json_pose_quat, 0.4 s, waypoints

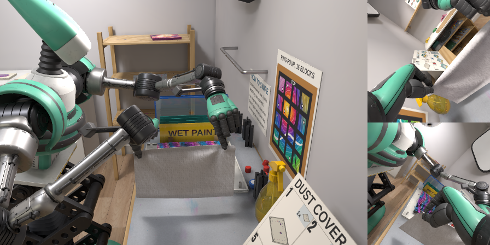R 354 -218 238, -1 38 -92, -3 92 38, 0, tips 15 30 125, 18 44 123, 6 45 63, -10 43 56, -22 42 51. L 582 -210 239, 24 -28 -93, 6 96 -27, 0, tips 13 -40 126, 17 -52 126, 6 -45 62, -10 -43 56, -22 -42 51. Base. Camera 443 -943 613, 4 92 -39, 100 -5 -2
{"right": {"position": [0.354, -0.218, 0.238], "rotation": [0.003, 0.017, -0.980, -0.196], "gripper": 0.000, "thumb": [0.015, 0.030, 0.125], "index": [0.018, 0.044, 0.123], "middle": [0.006, 0.045, 0.063], "ring": [-0.010, 0.043, 0.056], "little": [-0.022, 0.042, 0.051]}, "left": {"position": [0.582, -0.210, 0.239], "rotation": [0.126, 0.011, 0.982, -0.140], "gripper": 0.000, "thumb": [0.013, -0.040, 0.126], "index": [0.017, -0.052, 0.126], "middle": [0.006, -0.045, 0.062], "ring": [-0.010, -0.043, 0.056], "little": [-0.022, -0.042, 0.051]}, "base": [0.000, 0.000, 0.000]}

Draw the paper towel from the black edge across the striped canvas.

{"right": {"position": [0.353, -0.284, 0.204], "rotation": [0.008, 0.045, -0.980, -0.192], "thumb": [0.017, 0.052, 0.118], "index": [0.021, 0.028, 0.115], "ring": [-0.011, 0.042, 0.056], "little": [-0.021, 0.042, 0.052]}, "left": {"position": [0.582, -0.260, 0.205], "rotation": [0.130, -0.032, 0.966, -0.222], "thumb": [0.017, -0.065, 0.116], "index": [0.021, -0.028, 0.115], "middle": [0.006, -0.045, 0.063], "ring": [-0.010, -0.043, 0.055], "little": [-0.021, -0.041, 0.051]}}
